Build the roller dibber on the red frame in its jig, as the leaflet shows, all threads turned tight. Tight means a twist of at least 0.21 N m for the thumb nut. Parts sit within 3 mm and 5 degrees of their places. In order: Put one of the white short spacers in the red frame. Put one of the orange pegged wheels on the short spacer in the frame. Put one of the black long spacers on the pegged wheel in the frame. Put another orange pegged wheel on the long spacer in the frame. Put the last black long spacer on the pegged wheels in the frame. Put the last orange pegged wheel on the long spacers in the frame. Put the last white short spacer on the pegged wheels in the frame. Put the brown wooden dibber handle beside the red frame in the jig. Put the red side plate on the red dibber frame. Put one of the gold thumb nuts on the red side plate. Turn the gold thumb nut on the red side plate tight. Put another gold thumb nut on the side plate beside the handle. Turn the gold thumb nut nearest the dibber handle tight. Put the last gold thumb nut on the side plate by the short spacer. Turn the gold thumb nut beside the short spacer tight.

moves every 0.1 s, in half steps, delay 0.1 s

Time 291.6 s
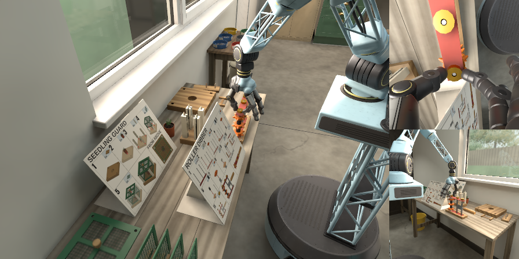C538 R551674511500600500584500446023t500476675i530597675m500522677r470595676e588518443

R500498500500494500500m500501500e501500497
Rr500501500e502500499
Rt500500499
R503500501t500499500m500500499
Rt500496500m500504500
Rt500496500m500504500
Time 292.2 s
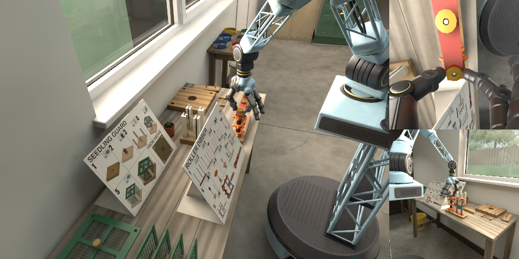C538 R551673511500600500586500449028t500473676i530600674m500524678r470596676e588518443

R500500500m500502500
Ri500509495m500501500r500511494
R500498500i500516490r500517490
R501488502i500516489m500501500r500519488
R502472503500498500500i500514489r500517488
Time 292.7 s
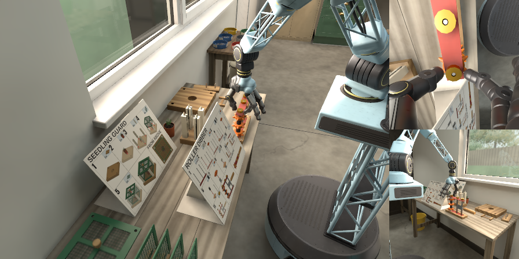C538 R551673511500600500586500449035t500469676i530608670m500528678r470605671e588518443

R505468516500488500500i500510492
R513478535500472500500i500507494r500507494
R521490555500456500500i500504497r500504497
R528494573500444500500
R528500573500446500500r500501499
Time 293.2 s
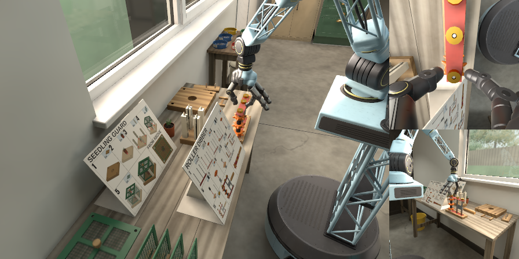C538 R553668517500600500594500467036t500469676i530624658m500528678r470624658e592513450

R522508560500454500500
R515518538500470500500r500501499
R508528516500486500500r500502498
R503526505r500504496
R500514500
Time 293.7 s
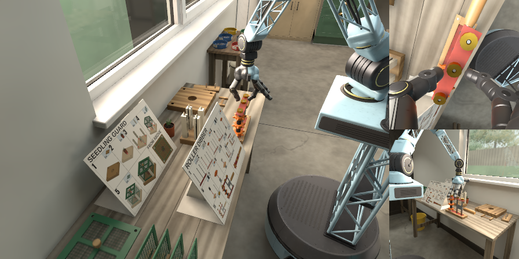C538 R558670531500600500600500501036t500469676i530624657m500528678r470622660e589512465

hold
Rr500503497
hold
R500500500500510500500t500501500m500499500
R502500499500526500500t500504499i500497503m500494499r500502498e490508480
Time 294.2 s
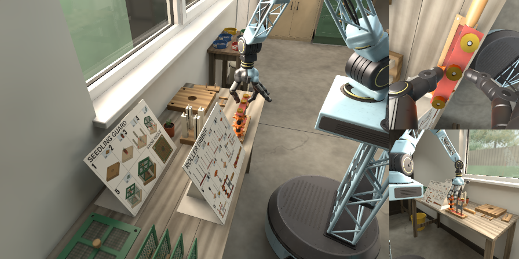C538 R558673531500600500600500502036t500469676i530624657m500528678r470621660e588513466

R502502499500528500500t500501500i500500499m500499500r500504496
R500504500500516500500t500499500
Rt500502501i500501499m500499501
Rt500504501m500497501
Rm500496500
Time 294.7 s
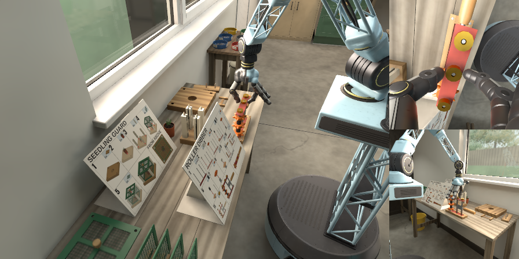C538 R558674531500600500599500486032t500471676i530621661m500526678r470620661e586515463

Rt500506500m500495500
R500500500t500507497i500501499m500490496r500504497
Rt500517493i500498502m500475489r500500499
Rt500524489i500494505m500465482r500496503
Rt500522490i500492506m500467484r500492506
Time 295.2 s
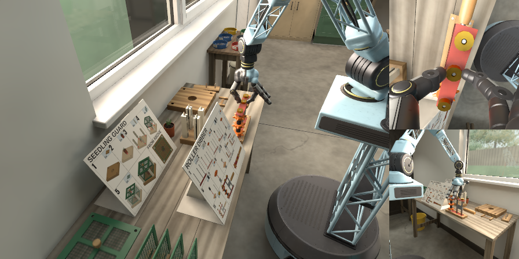C538 R558674531500600500599500486024t500475676i530622660m500522678r470621660e586515463

R500498500500514500500t500524490i500492506m500465483r500492506
R500498500500540500500t500525489i500494504m500463482r500492506
R502498499500558500500r500492505
R502498499501562502500r500492505
R500498500500550500500i500503498r500492505
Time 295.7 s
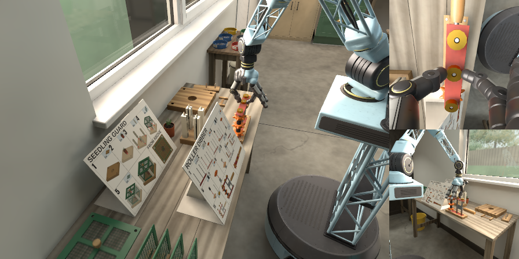C538 R558674531500600500593500462022t500476675i530606672m500522677r470610669e584517460

R500498500500526500500r500492505
hold
hold
hold
hold
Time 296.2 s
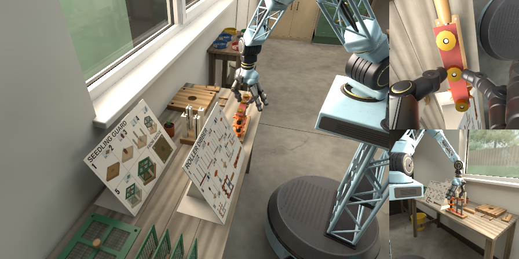C538 R558674531500600500583500444023t500476675i530605672m500522677r470599675e583519457

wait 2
R500496500500498500500t500513496i500501499m500480493
R500496500500492500500t500499500i500501500m500499500
Rm500501500
Ri500502499
Rt500500499
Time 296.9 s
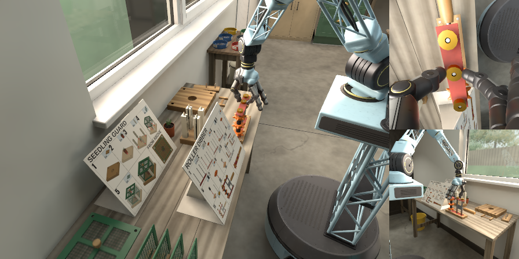C538 R558673531500600500585500447027t500474676i530605672m500524678r470599675e583518458

Rt500499499m500500499r500502499
Rt500496500i500501500m500504500
Rt500496500m500504500
Ri500503498r500504498
Ri500508494r500513492
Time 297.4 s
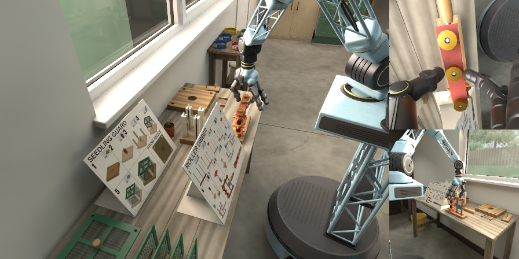C538 R558673531500600500585500447033t500471675i530606671m500527678r470600674e583518458

R500494500i500511492r500513491
R502480499500498500500i500508494r500511492
R498470494500494500500i500513490m500501500r500511491
R491472475500484500500r500511492
R481482455500470500500
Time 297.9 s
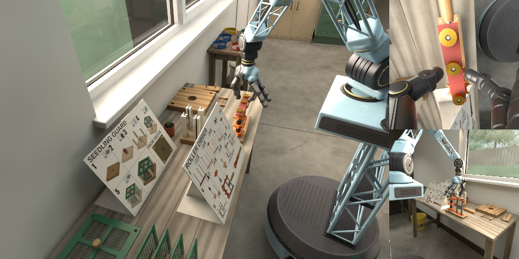C538 R558669529500600500586500450036t500469675i530617664m500529678r470618662e586516456

R475492435500454500500r500504496e530484469
R472498427500448500500i500505496
R475504435500454500500
R480512451500464500500
R490524473500480500500i500501499r500501500
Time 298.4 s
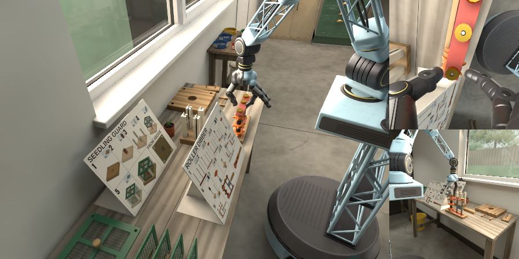C538 R552668513500600501599500487037t500469675i530624657m500529678r470624657e594512450

R495530489
R499522498
hold
hold
hold
